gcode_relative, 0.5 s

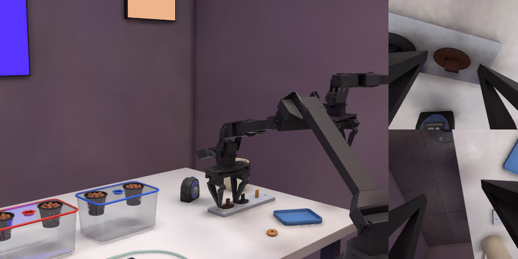R 353 -48 163, -5 -1 -100, 7 100 -1, 66. L 572 204 29, 6 -1 -100, 13 99 0, 61. Camera -175 1280 446, 62 -77 -16, -78 -63 1

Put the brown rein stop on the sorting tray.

T2 G91 G1 X-0.9 Y-1.2 Z-4.7 A-0.2 B0.0 C0.0 S33.7
